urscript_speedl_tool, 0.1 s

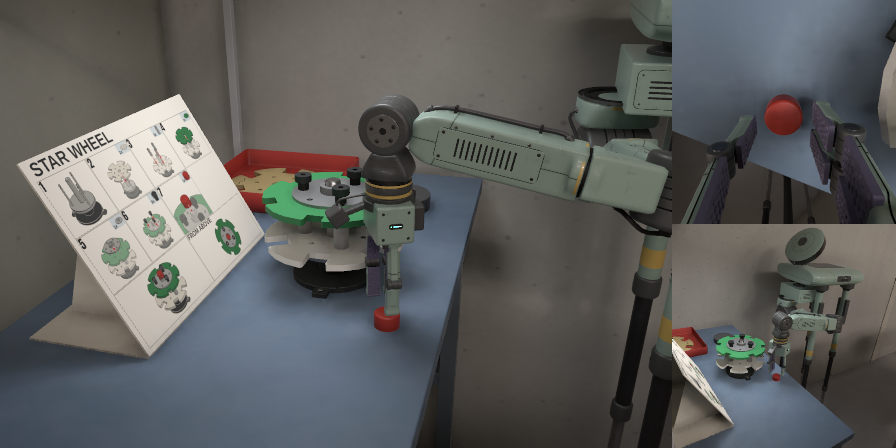R 66 467 844, 0 100 0, -17 0 98, 48. Base. Camera 1380, -1 39 92, 100 1 0

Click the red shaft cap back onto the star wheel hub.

speedl(in_tool([0.000, 0.000, 0.032, 0.00, 0.00, 0.00]), a=5)
rq_move(153)
set_base([0.000, 0.000, 0.00])
